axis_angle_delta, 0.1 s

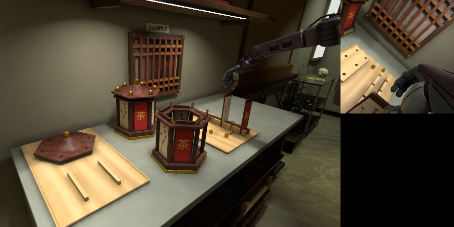R 648 -298 215, 0 0 -100, 98 20 0, 22, tips 13 22 105, 20 57 105, 6 57 106, -8 34 55, -18 33 50. Base. Camera -11 465 446, 78 -50 -37, -52 -85 6

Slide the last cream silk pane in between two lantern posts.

position: 0.0 0.0 -0.1; rotation: 0.22 0.25 0.94 0.4; gripper: 2.2; thumb: 0.0 0.0 0.0; index: 0.0 0.0 0.0; middle: 0.0 0.0 0.0; ring: 0.0 0.0 0.0; little: 0.0 0.0 0.0
base: 0.0 0.0 0.0
